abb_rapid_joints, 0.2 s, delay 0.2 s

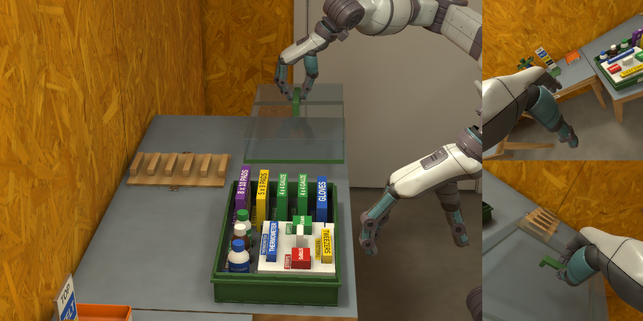R joints 145 87 -93 128 71 -77 52, 624 -418 168, 1 0 -100, 99 -15 0, 12, tips 21 44 152, 29 75 154, 5 76 154. L joints 138 97 -70 124 89 -84 27, 544 499 273, 0 0 -100, -100 0 0, 119, tips 21 14 152, 30 -130 154, 6 -130 154. Torso joints 274. Base. Camera 848 1505 913, -3 -90 -44, -100 5 -2
T_ROB_R: MoveAbsJ [144.8,86.5,-93.5,128.0,71.3,-77.1,51.7], vmax, fine, tool0;
T_ROB_R: g_MoveTo 11.6;
T_ROB_R: Set_thumb [21.0,43.5,152.4];
T_ROB_R: Set_index [28.7,75.3,154.3];
T_ROB_R: Set_middle [5.5,75.8,154.2];
T_ROB_L: MoveAbsJ [138.0,96.9,-70.1,123.6,89.5,-83.9,27.3], vmax, fine, tool0;
T_ROB_L: g_MoveTo 119.0;
T_ROB_L: Set_thumb [21.5,13.7,151.9];
T_ROB_L: Set_index [29.9,-129.6,153.6];
T_ROB_L: Set_middle [5.8,-130.1,154.5];
Set_torso [273.9];
Set_base [0.0,0.0,0.0];

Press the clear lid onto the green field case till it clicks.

T_ROB_R: MoveAbsJ [150.5,76.7,-91.2,127.4,75.8,-85.0,58.9], vmax, fine, tool0;
T_ROB_R: g_MoveTo 0.0;
T_ROB_R: Set_thumb [25.4,76.1,137.9];
T_ROB_R: Set_index [28.7,52.8,145.1];
T_ROB_R: Set_middle [6.8,65.5,148.9];
T_ROB_L: MoveAbsJ [138.2,96.9,-69.8,123.6,89.7,-84.2,27.2], vmax, fine, tool0;
Set_torso [271.6];
Set_base [-0.1,-0.1,0.0];
